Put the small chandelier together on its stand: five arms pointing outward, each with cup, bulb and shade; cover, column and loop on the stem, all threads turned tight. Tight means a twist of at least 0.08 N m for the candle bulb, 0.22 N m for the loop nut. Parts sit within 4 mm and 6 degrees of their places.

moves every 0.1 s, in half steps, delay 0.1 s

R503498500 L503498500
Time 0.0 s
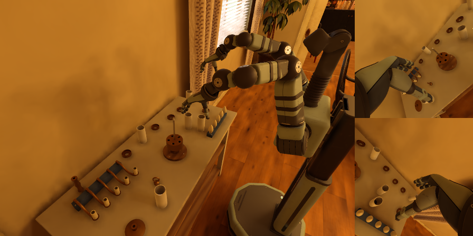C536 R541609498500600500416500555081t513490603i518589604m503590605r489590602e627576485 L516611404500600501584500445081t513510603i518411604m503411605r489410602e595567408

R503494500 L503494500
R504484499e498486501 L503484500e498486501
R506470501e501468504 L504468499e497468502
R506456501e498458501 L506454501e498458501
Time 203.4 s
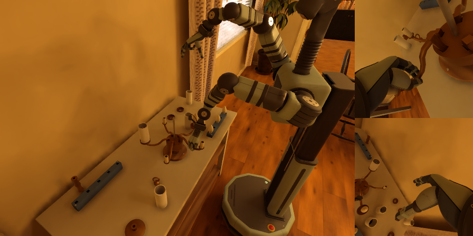C536 R516579484500600500404500527081t513489603i520589604m505590605r491534555e601547497 L516691434500600500551500586007t512471604i521452605m506452605r492464547e551590428

L502496503
L503500500
L503502500
hold
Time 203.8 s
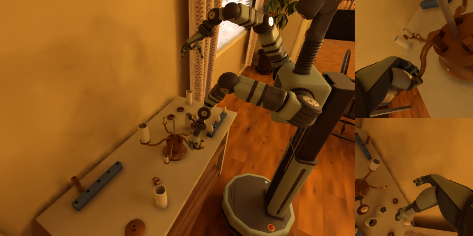C536 R516579484500600500404500527081t513489603i520589604m505590605r491534555e601547497 L516690434500600500550500586007t512471604i521452605m506452605r492464547e551590428

L501500502
hold
hold
hold
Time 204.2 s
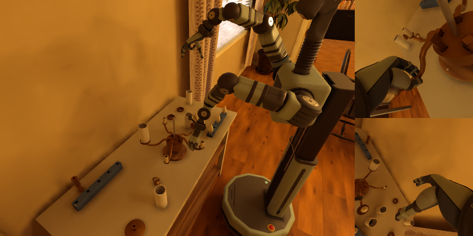C536 R516579484500600500404500527081t513489603i520589604m505590605r491534555e601547497 L516691434500600500550500586007t512471604i521452605m506452605r492464547e551590428

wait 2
Lt501493498i499502499m499505498
Lt501500500i500501500m500501500
Lt500501500i500499500m500499500
hold
Lt500500499i500499500m500499500
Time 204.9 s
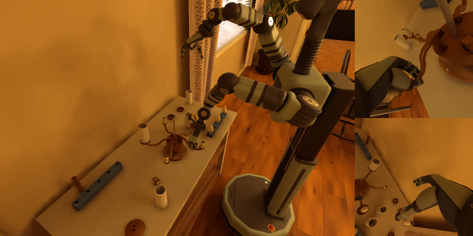C536 R516579484500600500404500527081t513489603i520589604m505590605r491534555e601547497 L516691434500600500550500586010t513473604i521451605m506451605r492464547e551590428

Lt500501500i500499500m500498500
Lt500505500i500494500m500495500
Lt500507501i500492500m500492500r500501504
Lt500505500r500501505
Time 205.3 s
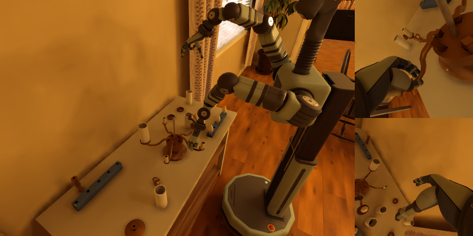C536 R516579484500600500404500527081t513489603i520589604m505590605r491534555e601546497 L516690435500600500550500586016t513476604i521447605m506447605r492464547e551590428

Lr500500505
Lt500501500i499499500r500501505
hold
L502494499
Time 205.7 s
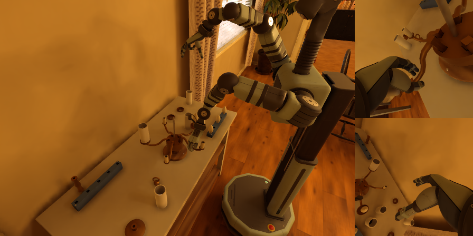C536 R516579484500600500404500527081t513489603i520589604m505590605r491534555e601546497 L516690435500600500550500586025t512479604i520442605m506442605r492466554e551590428

L502486499r500500501
L503468500
L503444500
L498430504
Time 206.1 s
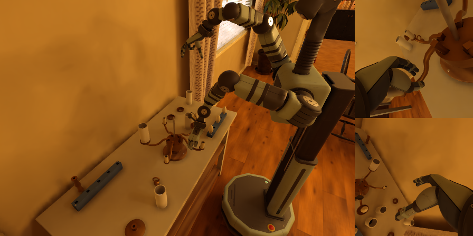C536 R516579484500600500404500527081t513489603i520589604m505590605r491534555e601546497 L516686435500600500550500586025t512480604i520442605m506442605r492466555e552588427

L492428509
L478442521
L462468539
L448490551
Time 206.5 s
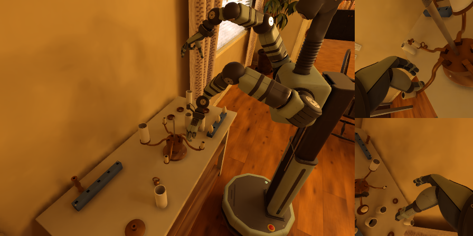C536 R516579483500600500404500527081t513489603i520589604m505590605r491534555e601546497 L513673438500600501550499586025t512480604i520442605m506442605r492466555e555578427

L445502553
L457510542
L475516526
L491520512
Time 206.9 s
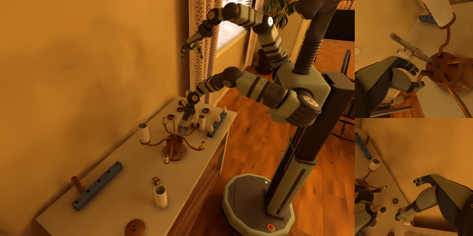C536 R515580484500600500404500527081t513489603i520589604m505590605r491534555e601547497 L502674448501600500550500586025t512480604i520442605m506442605r492466555e557587437

L498524501
L502528499
L502528499
L502524499
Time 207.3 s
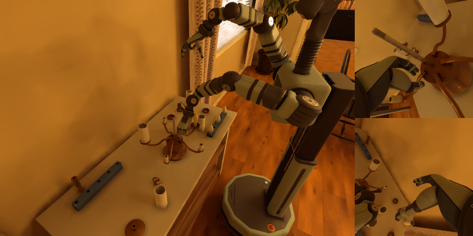C536 R516579484500600500404500527081t513489603i520589604m505590605r491534555e602546497 L501679449500600500550499586025t512480604i520442605m506442605r492466555e557593439

L503520498
L503512498
L504506499
L504504499
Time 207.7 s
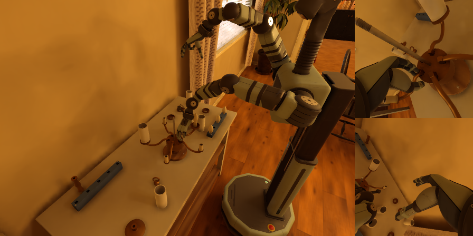C536 R516579484500600500404500527081t513489603i520589604m505590605r491534555e601546497 L501683449500600500550500586025t512480604i520442605m506442605r492466555e557597440

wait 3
Li501499501
hold
hold
R502508509500502500500t500503501i500494501m500497500
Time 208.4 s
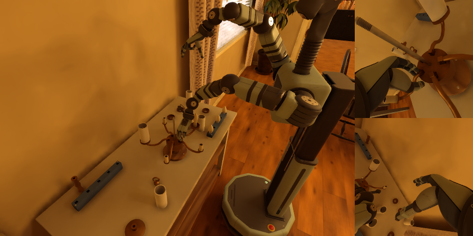C536 R516579484500600500404500527081t513489603i520589604m505590605r491534555e601547497 L501683449500600500550500586025t512480604i520443605m506442605r492466555e557597440

R503520520500504500500t500507501i500492501m500493500e505494524 L503502500
R504538539500508500500t500509501m500490500 L503500500i500498501
R505552556500512500500i500495500m500495500 L503498500500500500500
R505568574500516500500t500505500i500496500m500495500 L504490499i500498500
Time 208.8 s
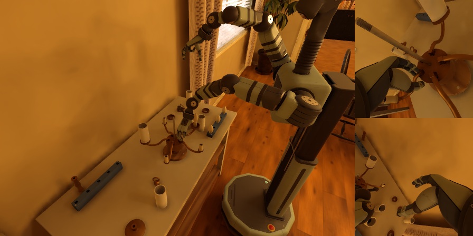C536 R516585490500600500405500531071t513497605i520581605m505581605r491534555e603545502 L501683449500600500550500586025t512480604i520442606m506442605r492466555e557597440

R505578584500518500500i500498500m500498500 L503476498
R504584589500518500500t500514501i500493501m500492500r500500498 L498458491500502500500i500500499
R505586591500520500500t500501500i500499500m500498500r501500500 L494444482500504500500
R507586590500520500500r500500501 L482438463500512500500i500501500
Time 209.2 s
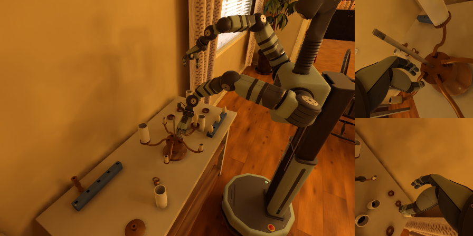C536 R516602508500600500410500543057t513506605i520575606m505576605r491534554e602549518 L500677448500600500551500586026t512480604i520441605m506442605r492466555e557593439

R507586590501520502500r500500501 L471438444500520500500
R504586589501520502500 L456446421500530500500
R504586589500520500500 L443454403502536499500
R504586589500520500500 L438462394502540499500
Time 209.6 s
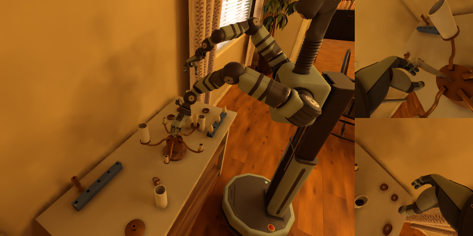C536 R517621528500600500417500556063t513502605i520577605m505577605r492534556e601555531 L493665435500600500565500576025t512480604i520442605m506442605r492466555e555579427

R505586591502520499500e483554545 L437466389500540500500
R505586591500520500500 L442466389500542500500
R507586592500520500500 L449464391500542500500
R505586594501520502500 L471464394500542500500
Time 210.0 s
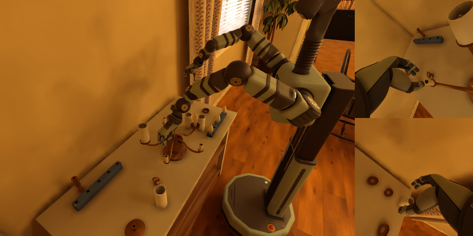C536 R517640547500600500427501568063t513502605i520577605m505577605r492534556e599566540 L479658412500600500585500553025t512480604i520442605m506442605r492466555e553570406

R505586591501520502500 L500464400500542500500
R505586591501520502500 L535464404500542500500
R507584592500520500500 L565464409500542500500
R508582591500518500500 L585464414500542500500
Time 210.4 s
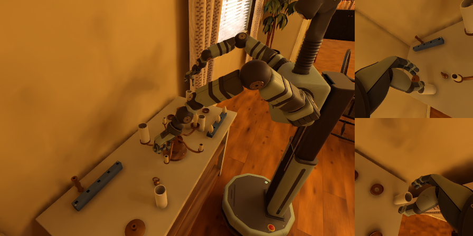C536 R518659567500600500437500578063t513502605i520577605m505577605r492534556e596577546 L481650391500600500597500524025t512480604i520442605m506442605r492466555e559561384

R506580588501518502500 L595464417500542500500
R506572578501516502500 L599466419500542497500
R504560562501514502500 L594468422500540497500e596478431
R503540540501510502500 L583472431499536498500e569458499
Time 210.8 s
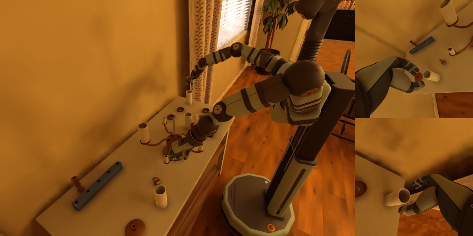C536 R518676586500600500449500586063t513502605i520577605m505577605r492534556e590595547 L503643372500600501600500490025t512480604i520442605m506442605r492466555e584553357

R502524526 L569474441500530500500e536450548
R502512516500502500500 L552478459500520500500e513464548
R502506509 L534486475500514500500e503482528
L516492485
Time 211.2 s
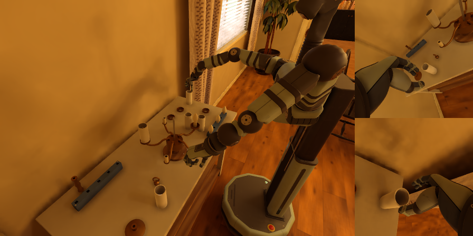C536 R518680591500600500451500587063t513502605i520577605m505577605r492534556e589600546 L514639363500600500596501473025t512480604i520442605m506442605r492466555e590545364

R503498498 L507498492
hold
hold
hold
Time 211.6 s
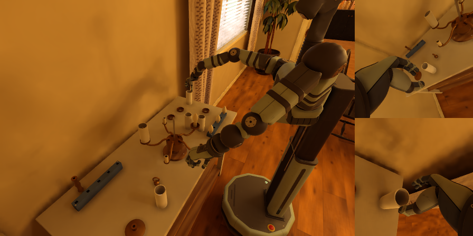C536 R518680590500600500451500587063t513502605i520577605m505577605r492534556e589600547 L515639362500600500596500473025t512480604i520442605m506442605r492466555e590545364

hold
hold
R504498499
R507498500
hold
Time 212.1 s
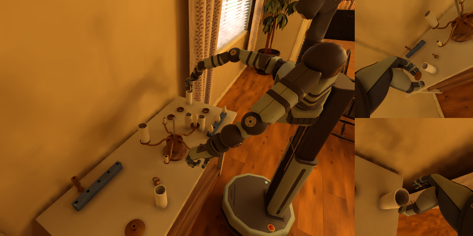C536 R518680590500600500451500587063t513502605i520577605m505577605r492534556e589600547 L515639362500600500596500473025t512480604i520442605m506442605r492466555e590545364

R504498499
hold
hold
R502508499
R502520499
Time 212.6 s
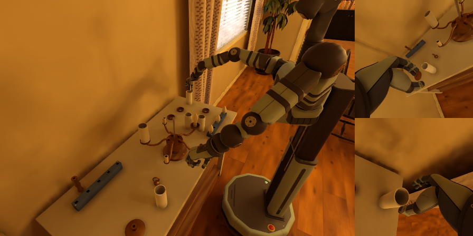C536 R519680590500600500451500587063t513502605i520577605m505577605r492534556e589599547 L515639362500600500596500473025t512480604i520442605m506442605r492466555e590545364

R502538499
R502548499
R502540499
R503524500500502500500
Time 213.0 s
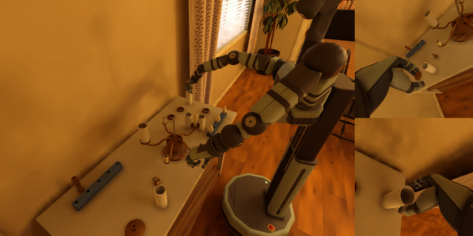C536 R518687590500600500451500587063t513502605i520577605m505577605r492534556e588605545 L515639362500600500596500473025t512480604i520442605m506442605r492466555e590545364

R503510498
hold
R504498499
hold
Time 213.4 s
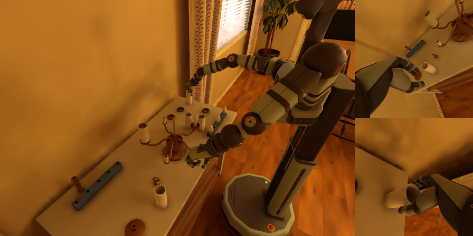C536 R518691590500600500451500587063t513502605i520577605m505577605r492534556e587608544 L515639362500600500596500473025t512480604i520442605m506442605r492466555e590545364

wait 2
Rt500503500i500497500m500497500
Rt500507500i500493500m500493500
Rt500510500i500490500m500490500
Rt500501500i501500500m500499500
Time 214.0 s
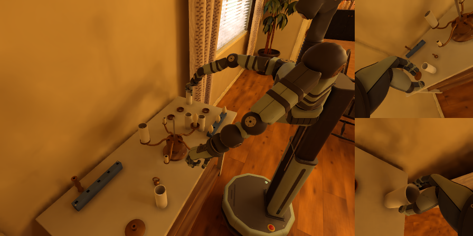C536 R518691590500600500451500587057t513504605i520574605m505574605r492534556e587608544 L515639362500600500596500473025t512480604i520442605m506442605r492466555e590545364

Rt500505500i500498500m500498500r500500499
Rt500510499i500496500m500496499r500500497
Rt501515499i499492500m500493499
Rr500500498
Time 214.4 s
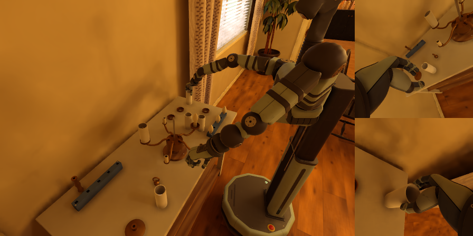C536 R518691590500600500451500587048t513510605i520570605m505570605r492534554e587608544 L515639362500600500596500473025t512480604i520442605m506442605r492466555e590545364

R503494498t501514498i499491499m500492499r500500498
R502484493500498500500r500500498
R502468486500496500500r500500498
R504450475500492500500t501515498r500500498
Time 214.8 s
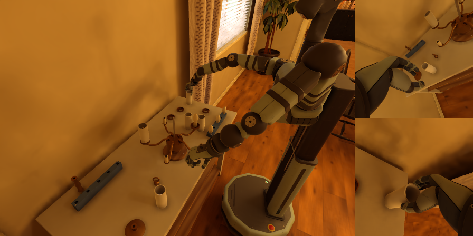C536 R518690589500600500451500587046t513510605i520569605m505568605r492534551e587607545 L515639362500600500596500473025t512480604i520442605m506442605r492466555e590545364

R504430459500488500500
R505412444500486500500r500501498
R505400434500482500500e527422510
R505396426500480500500
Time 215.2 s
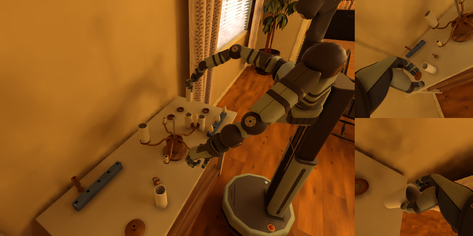C536 R519676581500600500444500583046t513510604i520569605m505568605r492534549e591592548 L515638362500600500596500473025t512480604i520442605m506442605r492466555e590545364

R504396425498480501500r500501499
R504396425498480501500
R504398425500480500500
R504404422499480498500
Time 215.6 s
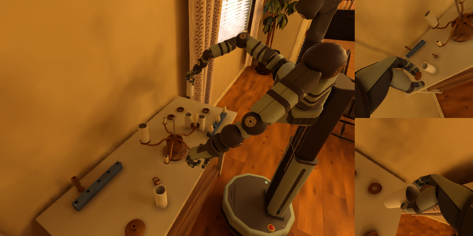C536 R519654566499600500433499574046t513510604i520569605m505568605r492536548e598576548 L515639362500600500596500473025t512480604i520442605m506442605r492466555e590545364

R505416416499480498500
R506432408500480500500
R507454395500478500500e500472473
R505472386500478500500e490480470
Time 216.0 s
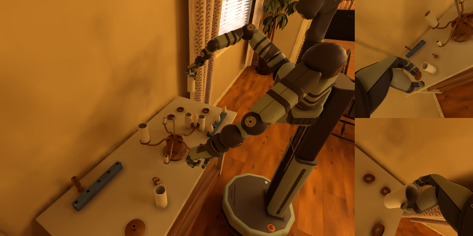C536 R520637548500600500422500563046t513510604i520569605m505568605r492536548e602564543 L515639362500600500596500473025t512480604i520442605m506442605r492466555e590545364

R506486381500480500500
R505494376500480500500
R506498374499480498500
R507498372497480500500
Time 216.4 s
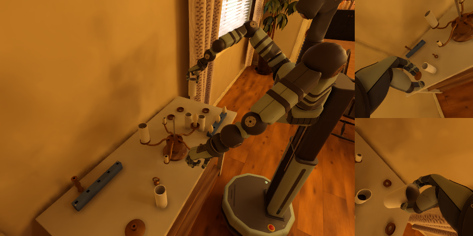C536 R521633523500600501414499550046t513510604i520569605m505568605r492536548e600560535 L515639362500600500596500473025t512480604i520442605m506442605r492466555e590545364

R507498375498480501500
R507498380500480500500e473498440
R507498390500482500500
R507498405498484501500
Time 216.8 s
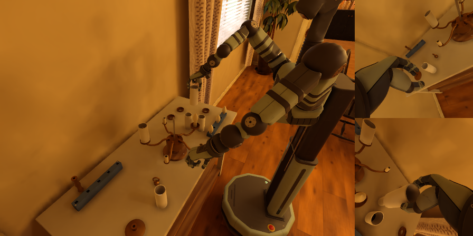C536 R522633495500600501407500537046t513510604i520569605m505568605r492536548e595557523 L515639361500600500596500473025t512480604i520442605m506442605r492466555e590545364

R505498429498488501500
R505498456500492500500
R505498476
R503496490498498501500
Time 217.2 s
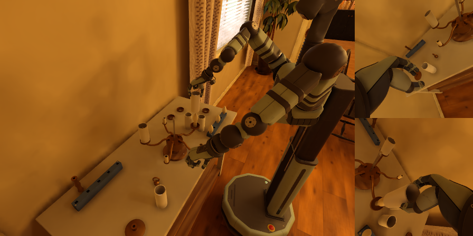C536 R522633479500600500404500528046t513510604i520569605m505568605r492536548e592557514 L515639361500600500596500473025t512480604i520442605m506442605r492466555e590545365

R502498496
R503498500
hold
hold
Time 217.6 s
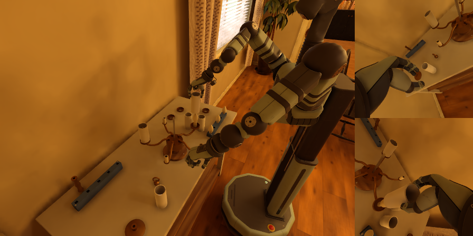C536 R522633477500600500404500527046t513510604i520569605m505568605r492536548e592557513 L515639362500600500596500473025t512480604i520442605m506442605r492466555e590545365

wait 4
R504498505
hold
hold
hold
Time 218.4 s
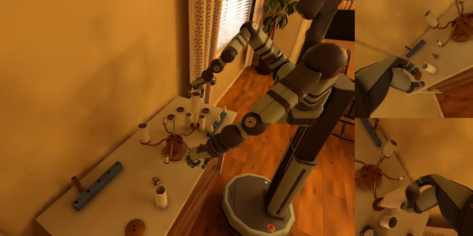C536 R522633478500600500404500528046t513510604i520569605m505568605r492536548e592557513 L515639362500600500596500473025t512480604i520442605m506442605r492466555e590545364

R506502501
R507508502
R510522503
R511538504500500503500
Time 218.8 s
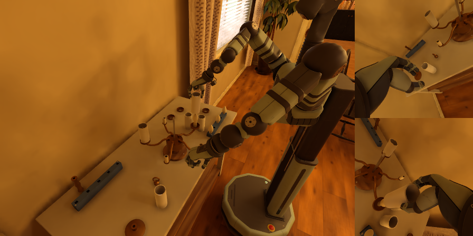C536 R523634478500600500404500527046t513510604i520569605m505568605r492536548e592557513 L515639362500600500596500473025t512480604i520442605m506442605r492466555e590545364

R507556502
R502566503
R501572502
R503568500e469542496
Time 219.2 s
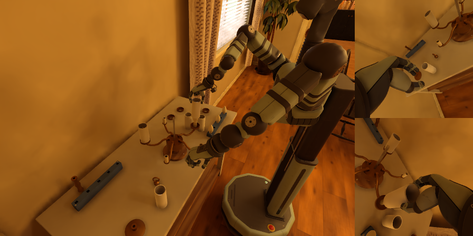C536 R523645478499600500404499528046t513510604i520569605m505568605r492536548e588562513 L515639362500600500596500473025t512480604i520442605m506442605r492466555e590545364

R503550500e476534498
R503528500e486522498
R503514500
R504506502
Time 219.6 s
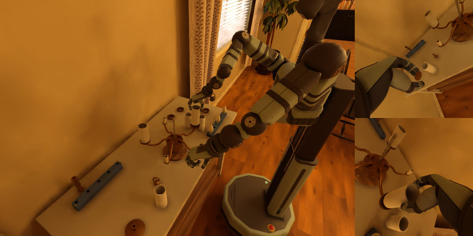C536 R523657478499600500404499527046t513510604i520569605m505568605r492536548e583568513 L515639362500600500596500473025t512480604i520442605m506442605r492466555e590545364

hold
hold
hold
hold
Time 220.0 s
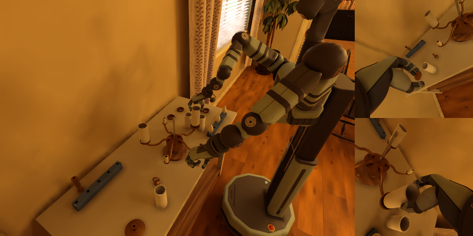C536 R523658478499600500404499527046t513510604i520569605m505568605r492536548e583569513 L515639362500600500596500473025t512480604i520442605m506442605r492466555e590545364

hold
R503500500
R503504500
R503508500
R503508500
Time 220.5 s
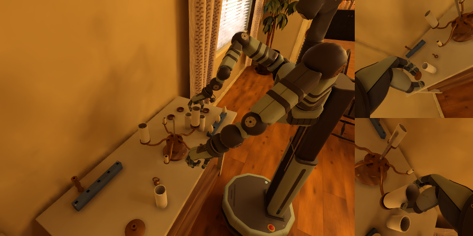C536 R523658478499600500404499527046t513510604i520569605m505568605r492536548e583569513 L515639362500600500596500473025t512480604i520442605m506442605r492466555e590545364

R503508500
R501510502
R501510502
R503508500
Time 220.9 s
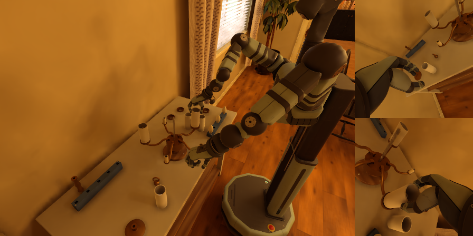C536 R523661478499600500404499527046t513510604i520569605m505568605r492536548e582571512 L515639362500600500596500473025t512480604i520442605m506442605r492466555e590545364

R502508499
R502510499
R502510499
R501508502
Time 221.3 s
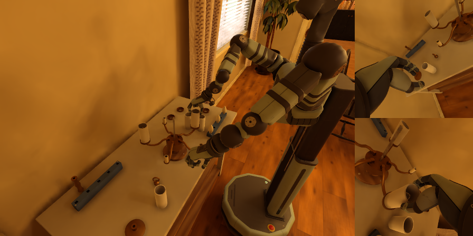C536 R523663478499600500404499527046t513510604i520569605m505568605r492536548e581572512 L515639362500600500596500473025t512480604i520442605m506442605r492466555e590545364

R504498502
hold
R501498502
hold
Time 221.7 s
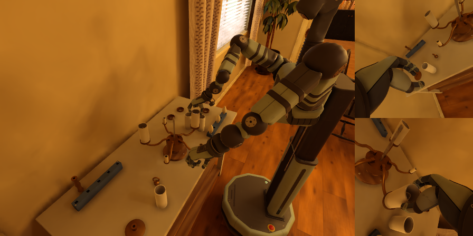C536 R523663478499600500404499527046t512510604i520568605m505568605r492536548e581572512 L515639362500600500596500473025t512480604i520442605m506442605r492466555e590545364

R503498500
hold
Rt500514498i500493499r500501499
Rt500507500i500497500m500497500
Rt501500500i499500500m500500501r500499500
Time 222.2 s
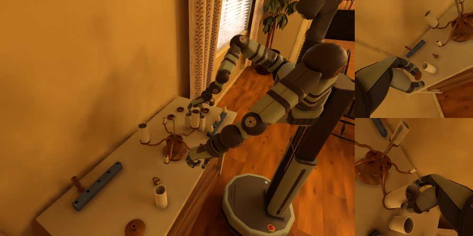C536 R523663477499600500404499527046t512510604i520568605m505568605r492536547e581572512 L515639362500600500596500473025t512480604i520442605m506442605r492466555e590545364

R503496500t500499500i499501500m500501500r500499501
R503494500i500501500
R503490500t500499500i500501500m500501499
R502484503t500499500i500502500m500502500
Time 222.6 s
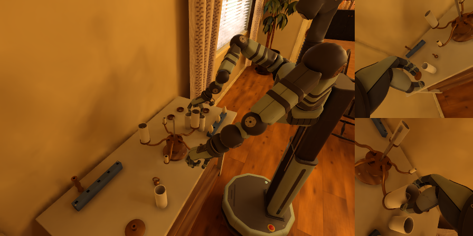C536 R523663477499600500404499527050t512508605i520570605m505570606r492536548e581572511 L515639362500600500596500473025t512480604i520442605m506442605r492466555e590545364

R504470502t500495500i500505500m500505500r500500501
R504456502t500492500i500508500m500508500r500499504
R512452506500504500500t500491500i500508500m500509500r500499505
R524460512500510500500t500494500r500499505
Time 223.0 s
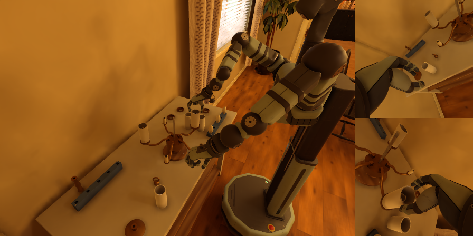C536 R523657477498600500404499527059t512503605i520575605m505575605r492535549e583569512 L515639362500600500596500473025t512480604i520442605m506442605r492466555e590545364

R538476524500522500500r500499504
R550492537500536500500
R559510556500550497500
R563522571500560497500e501496492
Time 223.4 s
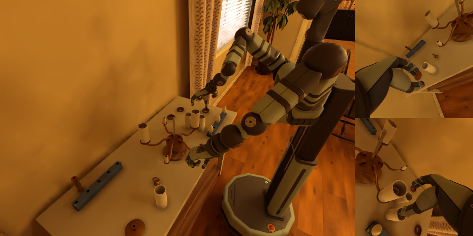C536 R530652482498600500409499542071t512497605i520580605m505581605r492534555e586564513 L515639362500600500596500473025t512480604i520442605m506442605r492466555e590545364

R557530583500558497500e500498497
R547534593500550500500e503498508
R535546601500532500500e500508527
R525560604500514500500
